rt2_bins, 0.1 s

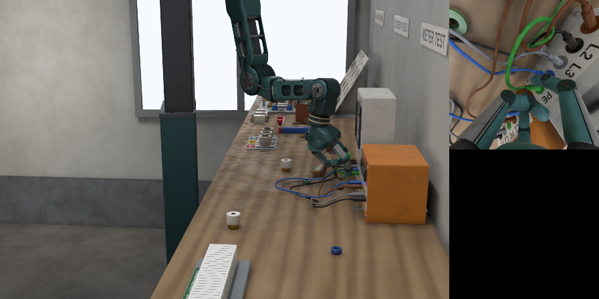R 347 -276 902, 49 -9 -87, 85 -16 50, 34, tips 0 30 106, 20 11 151, -21 12 150. Base. Camera -56 -1872 1398, 4 97 -25, 100 -5 -2

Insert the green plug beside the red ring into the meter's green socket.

0 128 128 128 128 128 128 203 128 128 127 126 127 128 128 128 128 128 128 128
